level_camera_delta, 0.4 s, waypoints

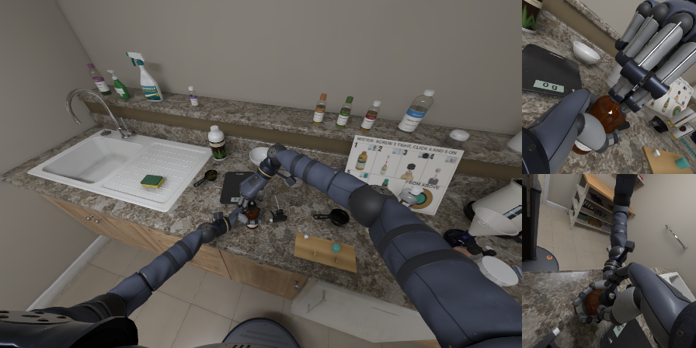R -33 558 387, -5 100 -3, -84 -6 -54, 37, tips 15 20 124, 23 73 125, 7 72 125, -10 40 66, -21 39 60. L -5 639 393, 95 31 -3, -3 0 -100, 17, tips 16 -22 123, 20 -57 124, 5 -52 124, -12 -63 120, -28 -74 109. Base. Head 8 45. Camera 1615, 0 71 71, 100 0 0

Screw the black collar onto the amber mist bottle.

R501500501501492499489t500504500i500493500m500493500r500500500l500500500 L500501500500500500485t501474494i499515495m500503499r500504499l500502500 B500500500 E500500
